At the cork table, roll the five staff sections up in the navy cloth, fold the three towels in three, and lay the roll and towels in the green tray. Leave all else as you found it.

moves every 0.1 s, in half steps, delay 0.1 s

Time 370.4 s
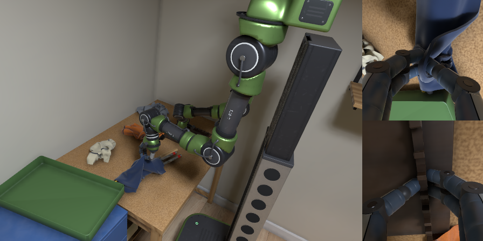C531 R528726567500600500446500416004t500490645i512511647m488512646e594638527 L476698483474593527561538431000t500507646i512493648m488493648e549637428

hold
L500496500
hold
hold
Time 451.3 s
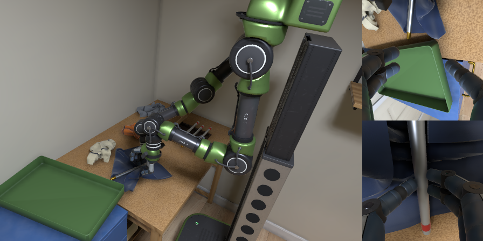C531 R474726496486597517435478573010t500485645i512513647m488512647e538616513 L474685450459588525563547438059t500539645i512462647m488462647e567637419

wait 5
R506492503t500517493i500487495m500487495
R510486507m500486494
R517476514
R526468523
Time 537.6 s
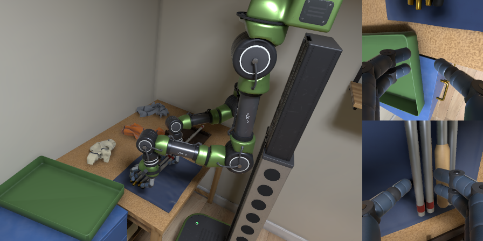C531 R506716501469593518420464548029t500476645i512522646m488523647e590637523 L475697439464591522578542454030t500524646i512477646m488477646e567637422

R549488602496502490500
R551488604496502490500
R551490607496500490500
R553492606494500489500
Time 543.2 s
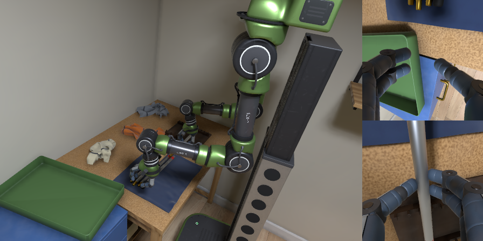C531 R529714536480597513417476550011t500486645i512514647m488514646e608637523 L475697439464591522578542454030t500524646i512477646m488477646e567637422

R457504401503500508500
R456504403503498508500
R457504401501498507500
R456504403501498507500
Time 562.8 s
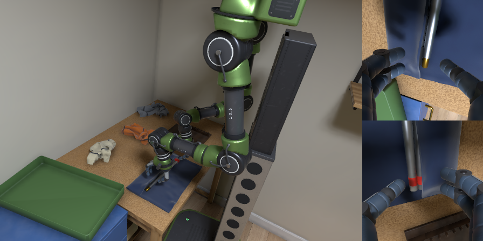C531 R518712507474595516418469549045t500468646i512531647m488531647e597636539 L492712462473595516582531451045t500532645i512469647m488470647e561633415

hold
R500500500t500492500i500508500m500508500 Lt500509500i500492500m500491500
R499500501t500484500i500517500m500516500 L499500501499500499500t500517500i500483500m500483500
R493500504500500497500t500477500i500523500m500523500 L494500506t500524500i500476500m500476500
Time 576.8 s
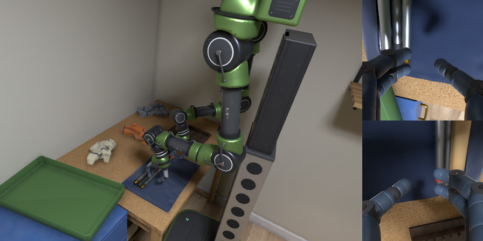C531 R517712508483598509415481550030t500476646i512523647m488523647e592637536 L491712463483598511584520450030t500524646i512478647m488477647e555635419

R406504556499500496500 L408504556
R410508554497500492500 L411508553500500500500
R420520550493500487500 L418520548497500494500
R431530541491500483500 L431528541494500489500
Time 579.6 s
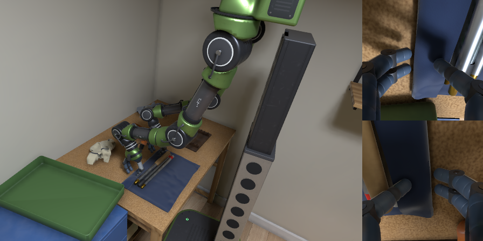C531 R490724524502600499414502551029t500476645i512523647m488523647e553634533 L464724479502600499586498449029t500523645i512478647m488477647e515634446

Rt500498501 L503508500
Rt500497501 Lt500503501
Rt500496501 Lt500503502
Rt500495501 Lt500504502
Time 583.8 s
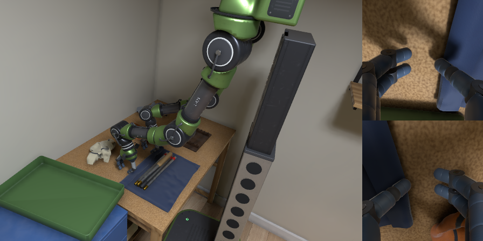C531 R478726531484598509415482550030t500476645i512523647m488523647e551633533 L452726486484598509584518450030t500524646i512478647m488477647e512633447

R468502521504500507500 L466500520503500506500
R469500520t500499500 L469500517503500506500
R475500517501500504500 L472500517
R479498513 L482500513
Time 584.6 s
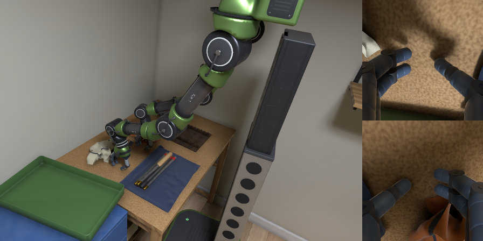C531 R469727537479597512416476550030t500476645i512523647m488523647e543630535 L443727492480597512584523450030t500524646i512478647m488477647e504629452

hold
hold
hold
R503492500499500499500i500498500m500499500 L501490499499500499500t500498500i500501500m500501500
R506482497497500494500t500504499i500496499m500496499 L506482497497500497500t500495498i500503499m500503499
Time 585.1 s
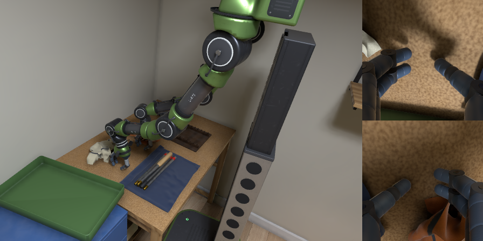C531 R469727537479597512416476549030t500476645i512523647m488523647e543630535 L443727492480597512584524450030t500524646i512478647m488477647e504629452

R513472493494500492500t500502500i500499500m500498500 L513472493496500493500t500499500i500501500m500501500
R524466487494500489500t500505499i500496499m500496499 L525466486494500489500m500501500
R542468477493500487500t500500501i500501500m500501500 L545466474493500487500
R558472467493500487500i500501500m500501500 L562472463491500486500
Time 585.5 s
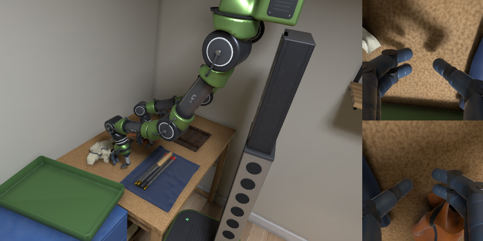C531 R471722535484598509415482550023t500479645i512519647m488520646e544630535 L445722491484598510584519450027t500522646i512479647m488479646e506630451

R568484460493500487500 L573484457491500489500
R568492460493500490500 L573492457493500490500t500499500
R562500463494500492500 L571502460496500493500
R555506467494500492500 L559506466
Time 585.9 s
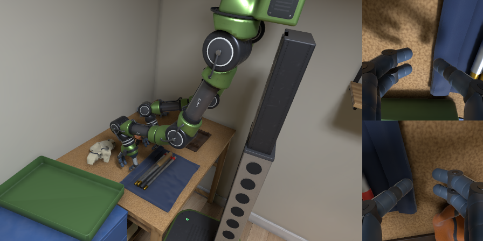C531 R482720529491599505414489551026t500478646i512521647m488521646e552633533 L457719483491599505585511449026t500522646i512479647m488479646e515634446

R544508476 L545508474
R530506484497500494500 L531506483
R517504491 L518504490
hold
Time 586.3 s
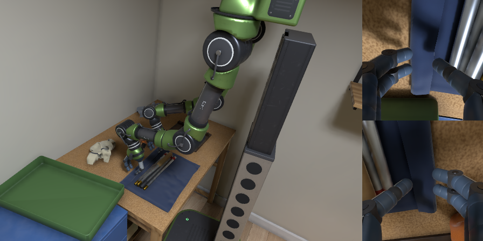C531 R489721525495600503414494551026t500478646i512521647m488521646e558635533 L464721479492600505586509449026t500522646i512479647m488479646e522636441

hold
hold
R503500500t500503499i500498500m500498500 L501500499t500498500i500503500m500502500
R504504499501500501500t500505498i500497499 L504502499t500495498i500503499m500503499
R507508496t500502500i500498500 L504508499t500498500i500502500m500502500
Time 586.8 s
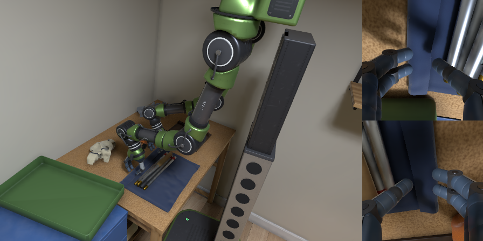C531 R489721525495600503414494551022t500480645i512520646m488520646e558635532 L465721479492600505586509449022t500520645i512480646m488481646e523636440

R508514494501500504500t500504499i500497499m500497499 L506514497t500495498i500503499m500503499
R508520497501500504500t500499500i500501500m500501500 L506520497t500501500i500499500m500499500
R507524499501500504500t500499500i500500501m500500501 L506522497t500502501i500500501m500500501
R504524499501500504500t500498501m500500501 L504522499i500500501
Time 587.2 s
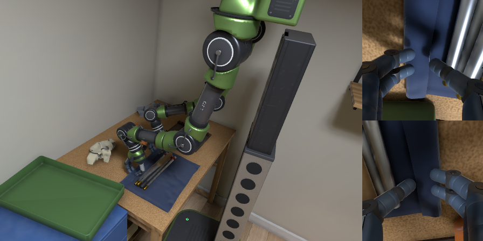C531 R490724524493600504414492551020t500482645i512518646m488519646e559635532 L465724478492600505586509449019t500518644i512481646m488482646e523636441

R504520499 L503520500501500501500
R501514499503500503500 L503516500
R501510499 L503510500
L501506499
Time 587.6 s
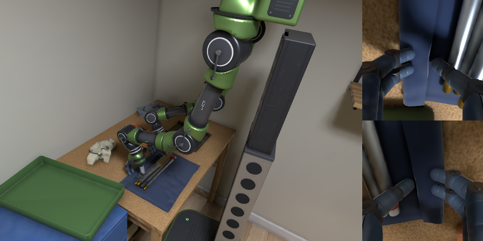C531 R490727524491599505414490551021t500480646i512519647m488518647e559635532 L466727478492600505586510449022t500520646i512482647m488482647e522636441

R503502500
Ri500500499
hold
Lt500499499m500500499
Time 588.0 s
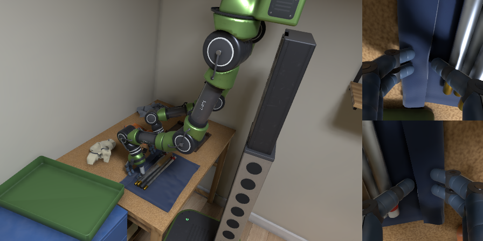C531 R490728524491599506414490551021t500480646i512518647m488518647e559635532 L466728478492600505586510449021t500520646i512482647m488482647e522636441

hold
Rt500505500i500496500m500495500 L500500500t500495500i500506500m500506500
R499500501 L499498501m500504500
R497500503t500505500i500496500m500494500 L496498504i500506499m500505500
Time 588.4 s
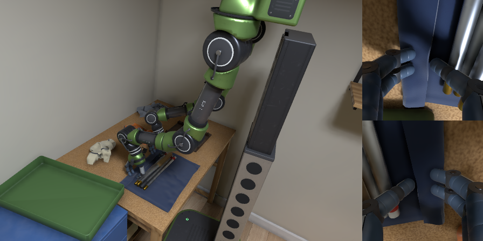C531 R490728524491599506414490551016t500483646i512516646m488516647e559635532 L465728478492600505586510449015t500517646i512485647m488484647e522636441

R493500504t500506500i500495500m500494500 L496500504t500495500i500507499m500505500
R493500504m500494499 L494500506t500495500m500505500
R493502504t500506499i500495500m500494499 L493500504t500495500i500505500m500505500
R493502504t500502499i500495500m500494499 Lt500494500i500505500m500505500
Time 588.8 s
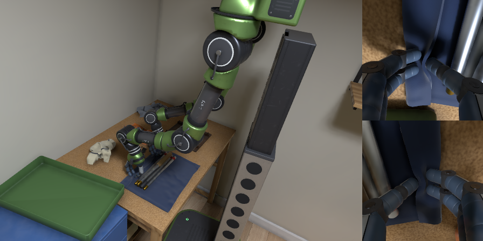C531 R489728525491599506414490551007t500487646i512512646m488510647e558635532 L464728479492600505586510449005t500512646i512491647m488489647e520635442

Ri500495500m500495500 Lt500494500i500505500m500505500
R499500501i500495500m500495500 Lt500494500i500505500m500505500
Ri500495500m500495500 Lt500493499i500506499m500506499
Ri500495500m500494500 Lt500498499i500507499m500507499
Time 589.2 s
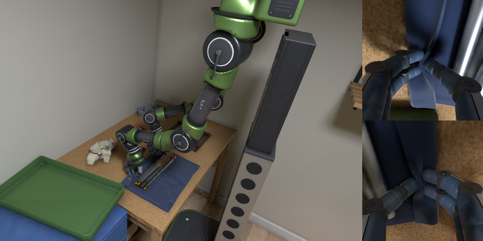C531 R489728525491599506414490551004t500486646i512508647m488507647e557635532 L464728479492600505586510449000t500509647i512493648m488492648e520635442

Ri500494499m500493499 Lt500495498i500503499m500503499
Ri500493500 Lt500487494i500509496m500509496
Rt500506498i500495498m500494497 Lt500479490i500515493m500514493
Rt500515494i500490495m500488494 Lt500474486i500519490m500518490
Rt500522490i500484491m500483491
Rt500522489i500484491m500482490 Lt500476486
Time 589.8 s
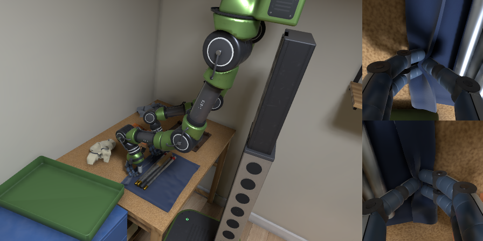C531 R488728525491599506414489551000t500488645i512503647m488504647e557635532 L464728479492599505586510449000t500507646i512494647m488494647e520635442

L503500500
R503498500 L500496500
R503492500 L499490501
R503482500 L497482503
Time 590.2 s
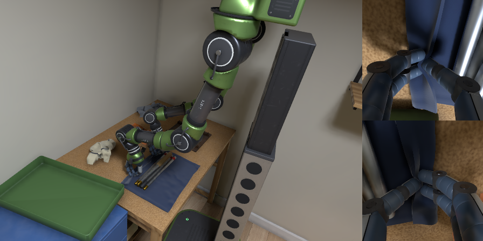C531 R488727525491599506414489551000t500488645i512503646m488504647e557635532 L464727479492599505586510449000t500507646i512495647m488494647e520635442

R503472500 L497474503
R503464500500500503500 L499466501500500503500
R504458499501500504500 L501460499503500506500
R510456496503500506500 L507456496504500507500
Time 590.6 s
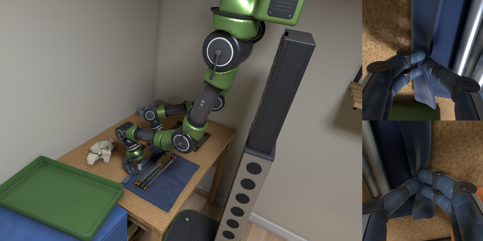C531 R488723525491599506414489551000t500488645i512503646m488504647e559635532 L463723480491599505586511449000t500507646i512495647m488494647e521635442

R514456491504500507500 L513456493506500508500
R518460490506500508500 L517460491506500508500
R523464489507500510500 L523464489504500510500
R525468486507500513500 L525468486506500511500
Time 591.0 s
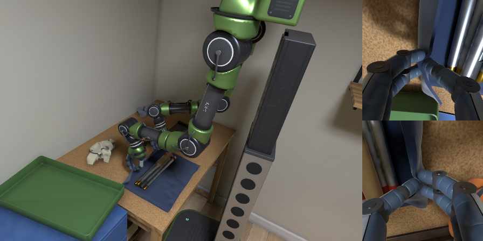C531 R491716524486599508415484550000t500488645i512503646m488504647e566636532 L465716479486599509585516450000t500507646i512495647m488494647e527637438

R530472484509500514500 L531472483507500513500
R534476480509500514500 L534476480509500514500
R538482479509500514500 L538482479509500514500
R539490477507500516500 L539488477509500517500
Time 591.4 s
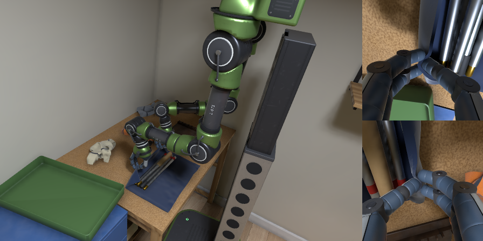C531 R495711521479597513417475549000t500489645i512503646m488504647e576637532 L469711476479597513583525451000t500507646i512495647m488494647e536638432

R539498477509500517500 L539496477510500518500
R542502477510500518500 L541502476510500518500
R542504477510500518500 L541504476511500517500
R541506479510500518500 L539506477511500517500
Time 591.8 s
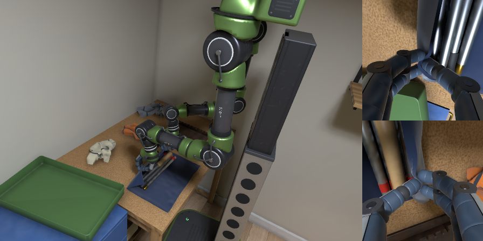C531 R503710517468593519420462547000t500489645i512503646m488504647e589637535 L477710472468593519580537452000t500507646i512495647m488494647e551636422

R538510479510500518500 L538510479510500518500
R537516480509500517500 L537516477510500518500
R534520480509500517500 L534520480509500517500
R531522483509500514500 L530522481509500514500
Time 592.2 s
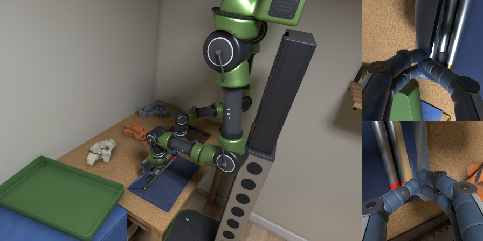C531 R508712514460588524424453545000t500489645i512503646m488504647e595636538 L482712468460588524576547455000t500507646i512495647m488494647e558634416

R525522486506500511500 L525520486507500513500
R518518490504500507500 L518516490506500508500
R511512494503500506500 L513512493504500507500
R506506497 L506506497503500503500
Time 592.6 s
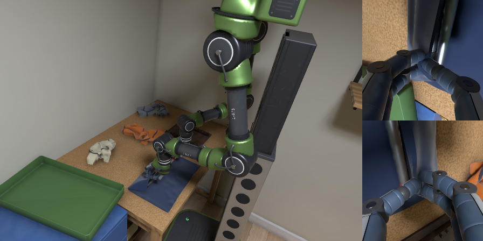C531 R512716511454585528427447543000t500489645i512503646m488504647e598636541 L486715466454584527573554457000t500507646i512495647m488494647e565631412

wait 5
L500500500
hold
hold
R504502499 L503502497
R507506496 L506506497
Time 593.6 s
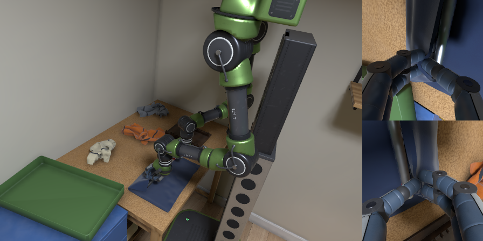C531 R512716511453584528428446543000t500489645i512503646m488504647e598635542 L486716466453584528572554457000t500507646i512495647m488494647e566631411

R514512491501500501500 L511512494500500503500
R518514490 L514514491
R518514490500498503500 L516514490
R514510494 L513510493501500501500
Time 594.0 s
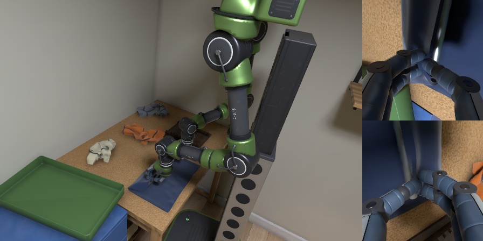C531 R514718510453583529428445543000t500489645i512503646m488504647e598635543 L487718465453584528572555457000t500507646i512495647m488494647e566631410

R508506497
R504502499501500501500
hold
hold
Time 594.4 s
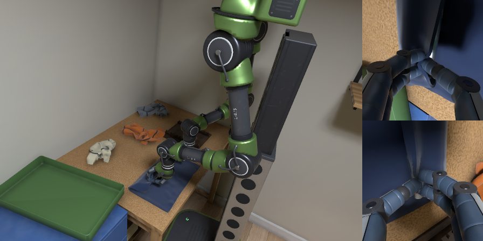C531 R515719509452583528429444542000t500489645i512503646m488504647e599635544 L489719464452583528571556457000t500507646i512495647m488494647e567630409

hold
Rm500482491 Lt500478487i500518491m500517491
Rt500512494i500493495m500491494 Lt500487492i500509494m500509495
Rt500497499i500509499m500508498 Lt500505498i500493499m500493499
Rt500486501i500520500m500518499 Lt500518500i500482500m500482500
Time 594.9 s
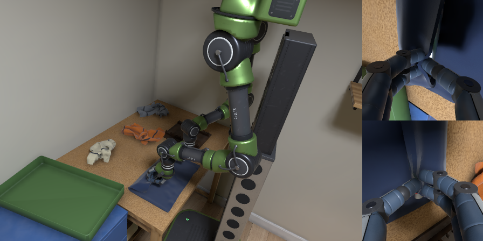C531 R515719509452583529429444542000t500489644i512504646m488505647e599635544 L489719464452583528571556457000t500507645i512494647m488494647e567630409

Rt500483502i500521501m500521500 Lt500520500i500480500m500480500
Lt500515501
Rt500495500i500506500m500507500 Lt500506500i500494500m500494500
Rt500499500m500502500 Lt500501500
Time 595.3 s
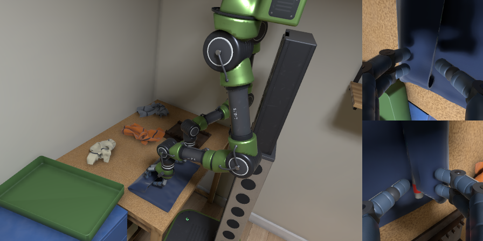C531 R515719509452583529429444542034t500474646i512525647m488525646e599635544 L489719464452583528571556457034t500526645i512475646m488475646e567630409

R500500500499500499500
R503498497 L503498497499500499500
R507496496497500494500 L507496496499500496500
R513494493494500492500 L513494493494500492500
R517492491491500486500 L517492491491500486500
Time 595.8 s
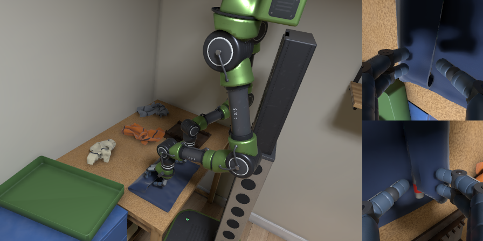C531 R516719509453584528428445542034t500474646i512525646m488525646e599635544 L489719464453584528572555457035t500526645i512475647m488475646e567630409

R520492489490500482500 L520492489490500482500
R523492486487500479500 L523492486487500479500
R524492484486500477500 L525494486486500477500
R527494484484500476500 L525492486484500476500
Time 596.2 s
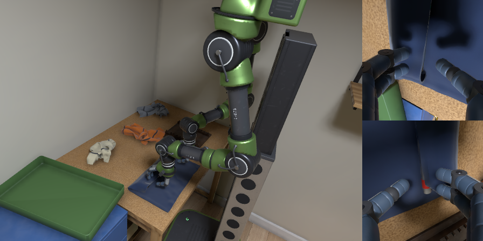C531 R519718507461589523423455545034t500474646i512525646m488525646e599635543 L493718462461589523577545454034t500526645i512475647m488475646e567631410

R525494486487500476500 L525492486486500477500
R524494487489500480500 L523492486489500480500
R518494490493500484500 L520496489493500484500
R516496493496500490500 L513496493494500489500
